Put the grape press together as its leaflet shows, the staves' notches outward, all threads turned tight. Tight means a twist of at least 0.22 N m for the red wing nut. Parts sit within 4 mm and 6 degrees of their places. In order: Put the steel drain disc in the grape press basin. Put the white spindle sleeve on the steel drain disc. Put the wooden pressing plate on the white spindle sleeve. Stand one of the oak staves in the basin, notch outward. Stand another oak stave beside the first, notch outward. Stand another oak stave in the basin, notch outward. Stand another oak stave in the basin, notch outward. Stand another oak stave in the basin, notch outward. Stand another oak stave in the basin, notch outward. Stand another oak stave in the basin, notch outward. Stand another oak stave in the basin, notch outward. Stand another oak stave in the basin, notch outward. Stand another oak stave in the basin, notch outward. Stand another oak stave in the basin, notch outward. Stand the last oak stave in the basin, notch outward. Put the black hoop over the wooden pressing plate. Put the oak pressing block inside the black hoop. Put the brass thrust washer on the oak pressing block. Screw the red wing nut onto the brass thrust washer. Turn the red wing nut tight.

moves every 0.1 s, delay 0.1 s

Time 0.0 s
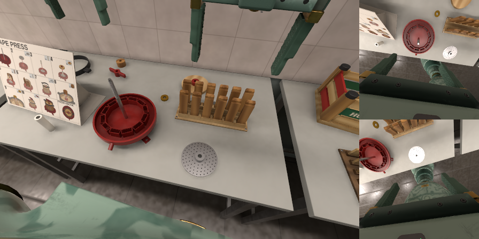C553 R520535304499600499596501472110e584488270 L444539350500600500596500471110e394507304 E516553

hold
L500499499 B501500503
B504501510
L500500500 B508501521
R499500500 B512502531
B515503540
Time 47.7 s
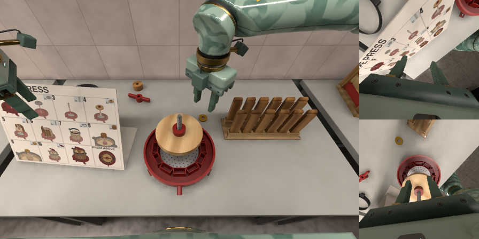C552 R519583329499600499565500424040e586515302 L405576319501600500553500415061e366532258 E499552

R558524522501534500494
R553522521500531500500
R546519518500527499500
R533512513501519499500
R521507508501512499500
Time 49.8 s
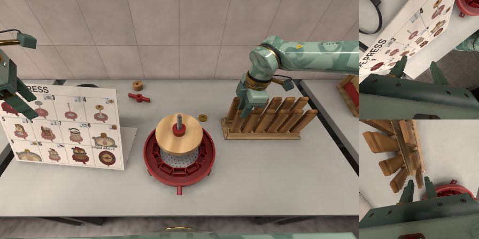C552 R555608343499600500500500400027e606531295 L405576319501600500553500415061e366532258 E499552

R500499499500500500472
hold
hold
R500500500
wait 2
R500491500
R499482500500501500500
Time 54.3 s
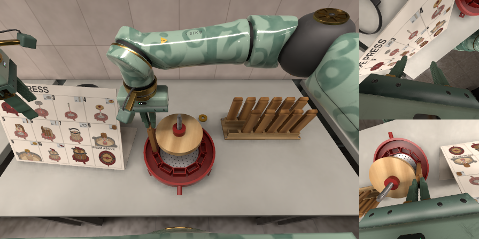C552 R478592317499600500400499500006e550529309 L405576319501600500553500415061e366532259 E499552

R500505500
R500505500
R501505500
R501505500
R500505500
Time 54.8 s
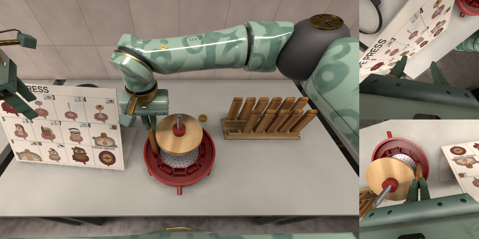C552 R478595317499600500400499500006e550531309 L405576319501600500553500415061e366532258 E499552

R500505500
R500504500
hold
hold
R500500500500500500517
hold
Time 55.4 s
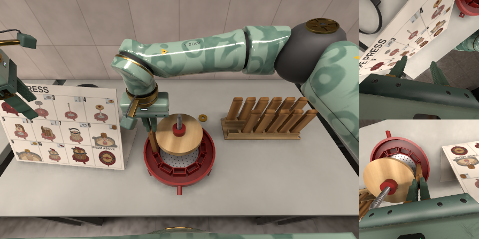C552 R478597317499600500400499500006e550532309 L405576319501600500553500415061e366532259 E499552

hold
hold
hold
hold
R500498499
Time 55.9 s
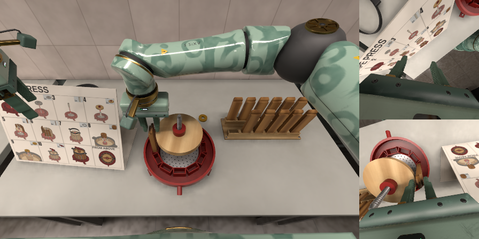C552 R478597317499600500400499500023e550533309 L405576319501600500553500415061e366532258 E499552

R501491499
R503483501500499500500
R516483508500491500500
R531489516500482500500
R546498524500473500500
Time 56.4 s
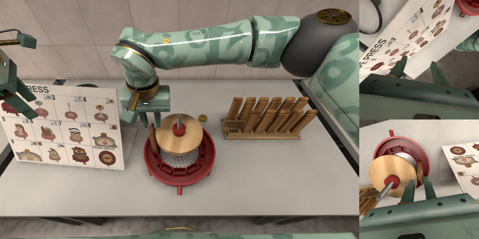C552 R480592319499600500400499495023e553529309 L405576319501600500553500415061e366532259 E499552

R555504529500468500500
R559506531500466499500
R559506532500465499500
R558506531500465499500
R558506531500466500500
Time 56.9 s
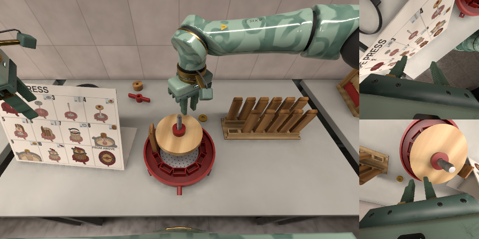C552 R508594334499600500419499441023e576525308 L405576319501600500553500415061e366532258 E499552

R558506531500466500500
R558507531501465499503
R557507531501465499500
R554507529500467500500
R545508524500473500500
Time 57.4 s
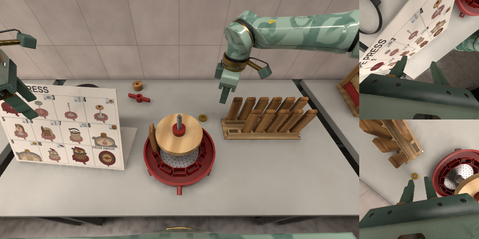C552 R540597351499600500470500405026e592525302 L405576319501600500553500415061e366532258 E499552

R532511517501481500500
R516515509501490499500
R505517502
R499516499
R499513500500500500473
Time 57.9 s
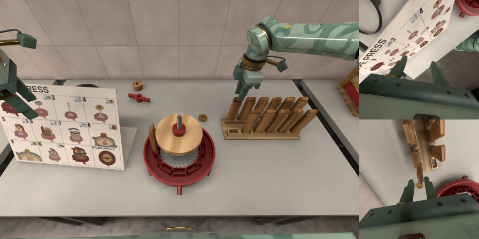C552 R554604359499600501500501400026e595530301 L405576319501600500553500415061e366532258 E499552

hold
R500502499
hold
hold
hold
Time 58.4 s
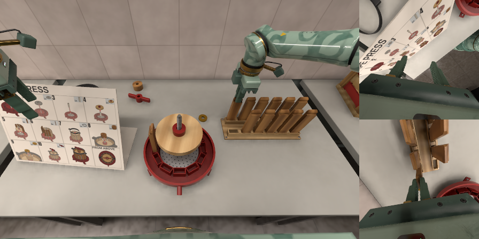C552 R554608359499600500500500400007e595532302 L405576319501600500553500415061e366532259 E499552

R500491500
R499481500
R495470499500503500500
R488465497501508500500
R470471493500520500500
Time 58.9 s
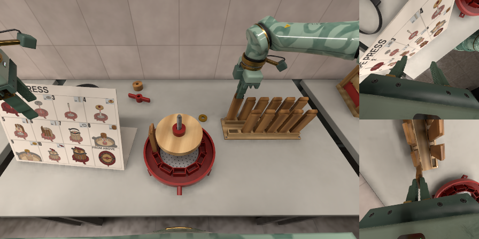C552 R553601359499600500498500400007e595528301 L405576319501600500553500415061e366532258 E499552

R453482490500532500500
R442489488500540500500
R439491487500542500500
R438492486500542500500
R438492486500543501500
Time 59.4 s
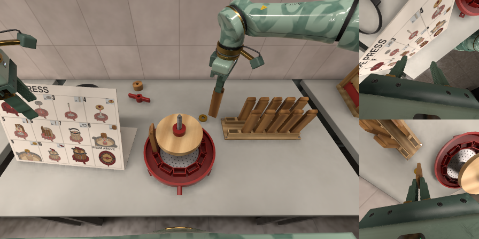C552 R529591354499600501444500417007e583523305 L405576319501600500553500415061e366532258 E499552

R438493487500543501500
R438493486500544501500
R439493485500544501500
R442493483501543501500
R448495477501542501500
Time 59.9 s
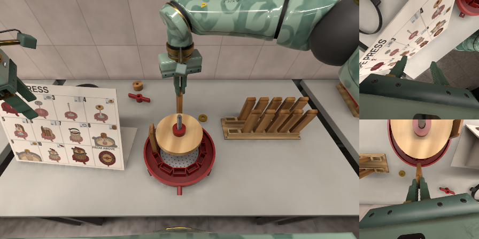C552 R496587346499600500401499483006e558524309 L405576319501600500553500415061e366532258 E499552

R456497471501540501500
R471499469500533501500
R486501470500524501500
R500503479500513501500
R509505488499505500500
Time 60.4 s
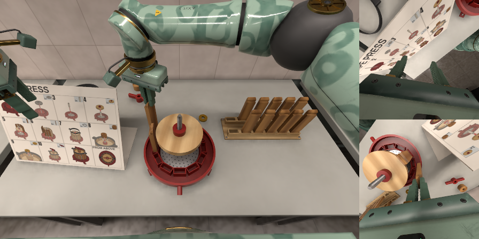C552 R476586332498600501411498546006e546525308 L405576319501600500553500415061e366532259 E499552

R512506493499501500500
R511505494
R507503496
hold
R501500499
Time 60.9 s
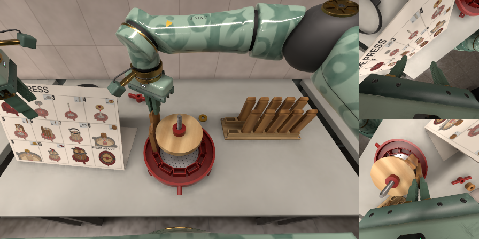C552 R480589328498600501413498550006e551527309 L405576319501600500553500415061e366532258 E499552

hold
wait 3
R500500499
R500503499499500499500
R501505499
R500505499
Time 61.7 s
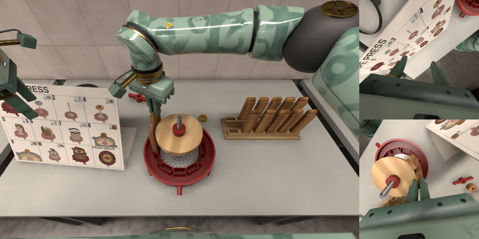C552 R480590327499600500413499550006e551527309 L405576319501600500553500415061e366532258 E499552

R500505500
R500505500
R500506499
R500505499
R500505499
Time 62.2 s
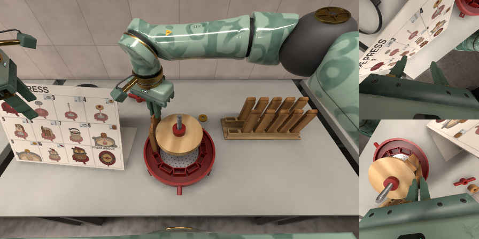C552 R480593327499600500413499550006e551529309 L405576319501600500553500415061e366532258 E499552

R501505499
R501505499
R500505500
R500505500
R500505499
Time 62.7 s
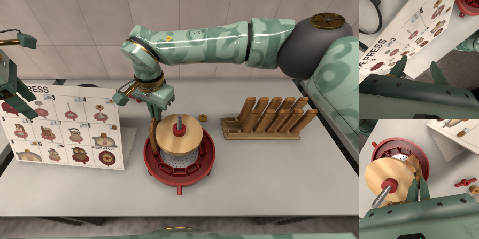C552 R480596327499600500413499550006e551531309 L405576319501600500553500415061e366532258 E499552

R500504499
hold
hold
R500500499499500500517
hold
hold
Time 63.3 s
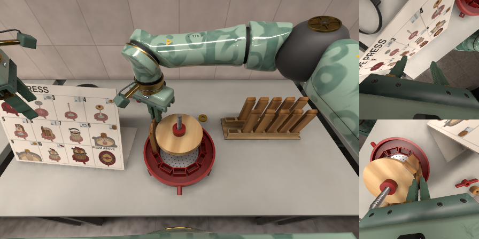C552 R480597327499600500413500550018e551532309 L405576319501600500553500415061e366532258 E499552

hold
R500498500
R500491500e502499500
R503484500501499500500
R514482502501491500500
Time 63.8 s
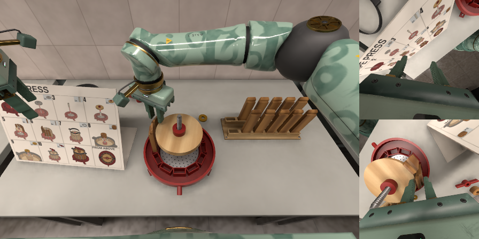C552 R480596327499600499413500550023e551532309 L405576319501600500553500415061e366532258 E499552

R528484504500481500503
R544491507499471500500
R556497509499463499500
R561500511500459499500
R561500510499459500500
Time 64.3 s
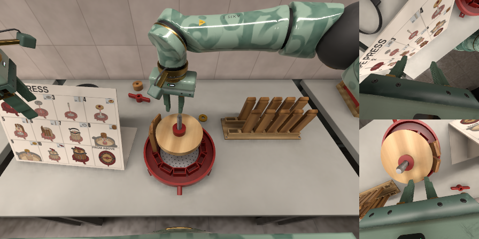C552 R498590330500600500401500511026e567525309 L405576319501600500553500415061e366532258 E499552

R561499510499459499500
R561500510500458499500
R560500510500458500500
R560501510500458500500
R559504510500459499500
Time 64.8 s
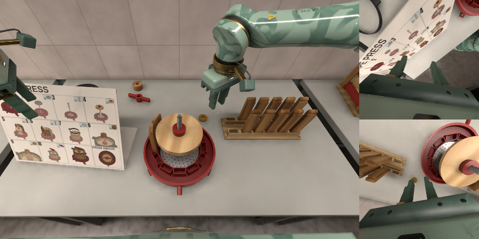C552 R531590337499600500421500439026e593521301 L405576319501600500553500415061e366532258 E499552

R558507510500459499500
R555513509500459500500
R549518508500463500500
R537521506500472500500
R523521504500482499500
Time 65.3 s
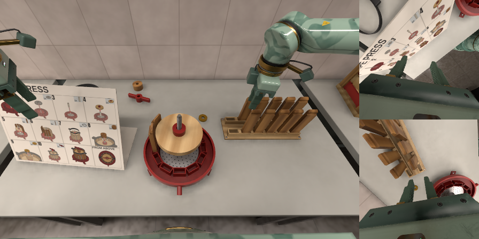C552 R561596342499600501483500401026e610522290 L405576319501600500553500415061e366532258 E499552

R510519502500491499500
R503516500
R500514499
R500511499500500500473
R500506500
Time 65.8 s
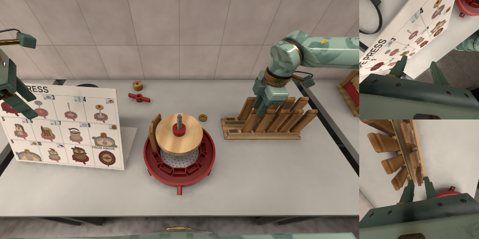C552 R567606343500600500499500400026e612527290 L405576319501600500553500415061e366532258 E499552

hold
R499500500
hold
hold
hold
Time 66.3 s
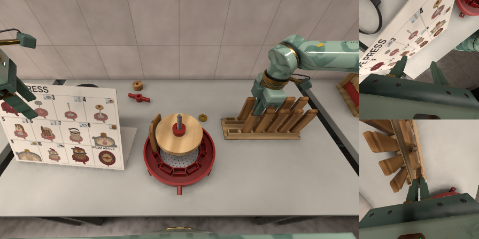C552 R567607343500600500500500400006e611528290 L405576319501600500553500415061e366532258 E499552

R500491500
R499481500500501500500
R494469500500505500500
R487464500500512500500
R472472501500525500500
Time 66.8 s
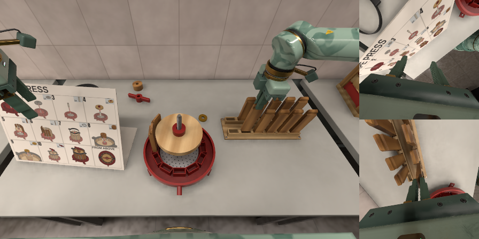C552 R565598343499600500494500400006e611524290 L405576319501600500553500415061e366532258 E499552

R458484502500537500500
R451491503500543499500
R450493503500544500500
R450494502501545500500
R451494502501544500500
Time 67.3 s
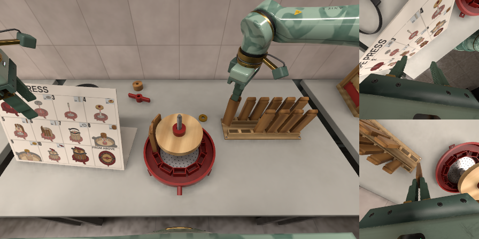C552 R542590344500600500431500428006e599521298 L405576319501600500553500415061e366532258 E499552

R450494503501545500500
R451493503500544500500
R451494503500544501500
R451494502501544501500
R452494501501544500500
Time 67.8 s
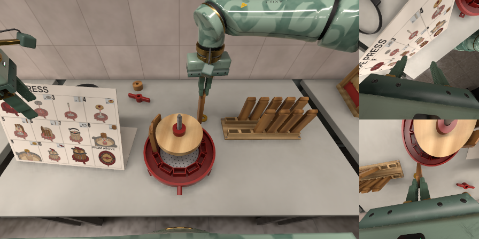C552 R515587346500600499400500502006e578523307 L405576319501600500553500415061e366532258 E499552

R452494500501544500500
R452495498501544501500
R455496494501543501500
R464498487501538501500
R476500482501530501500
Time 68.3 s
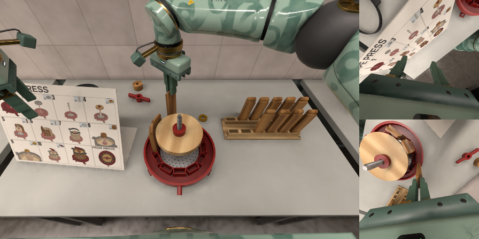C552 R490585344499600500433500574006e556526309 L405576319501600500553500415061e366532258 E499552

R490503482500517501500
R502505485500506500500
R507506488
R507505489
R504503493499500500500
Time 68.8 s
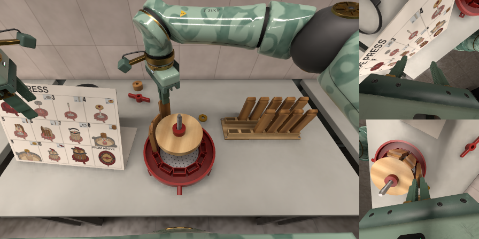C552 R487587336499600501450499587006e555528309 L405576319501600500553500415061e366532258 E499552

R502501497
hold
R500500499
hold
R500499499
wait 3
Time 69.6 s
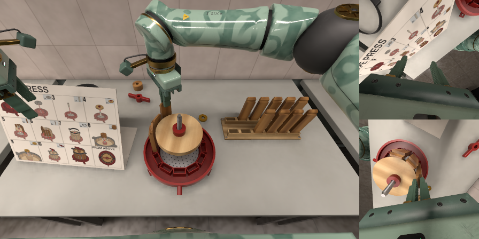C552 R488588335499600500450500587006e557528310 L405576319501600500553500415061e366532258 E499552

R501501500
R501503500
R501505499
R501505499
R500505500
R500505500
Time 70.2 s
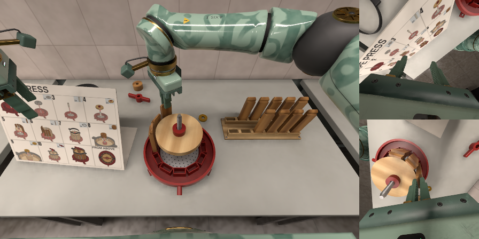C552 R488590335499600500450500587006e557529310 L405576319501600500553500415061e366532258 E499552

R500505499
R500505499
R500505500
R500505500
R500506499
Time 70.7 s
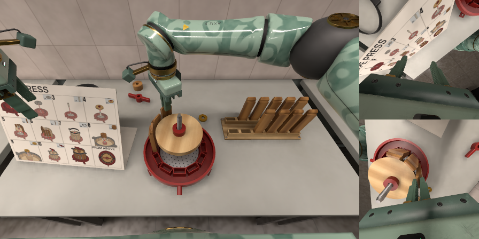C552 R488593335499600500450500587006e557531310 L405576319501600500553500415061e366532258 E499552

R500506499
R500505499
R500505500
R500504500
hold
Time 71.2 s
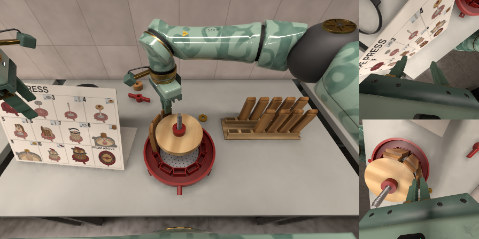C552 R488596335499600500450500587006e557533310 L405576319501600500553500415061e366532258 E499552

hold
R501500499500500501517
hold
R500499499500500500500
R500499500
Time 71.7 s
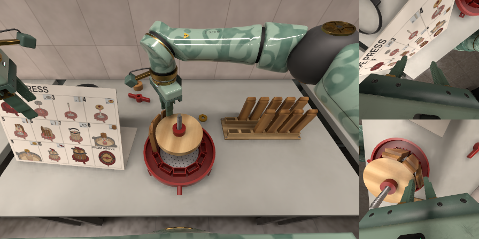C552 R488597335498600500450499587023e557534310 L405576319501600500553500415061e366532258 E499552

R500498500
R500491499
R503484500
R516484504500503500500
R531488509500506500500
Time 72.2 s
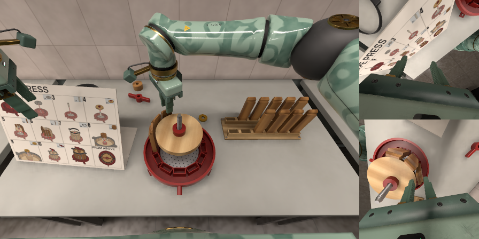C552 R489592335499600500450499587023e558531310 L405576319501600500553500415061e366532258 E499552

R547496514500509500500
R557504516500511500500
R561507517500512500500
R561508517499512500500
R562507518499512499500
